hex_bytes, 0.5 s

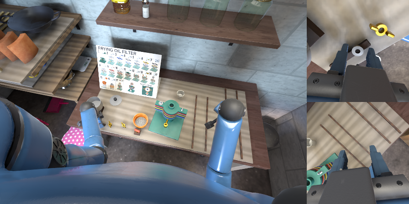R 337 623 283, 36 88 31, 65 0 -76, 50. L -360 927 361, 0 100 0, 48 0 -88, 42. Base. Camera 1734, 0 87 49, 100 0 0

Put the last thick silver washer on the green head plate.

8008008008008008007748007FA8177FB808800FB0800800800
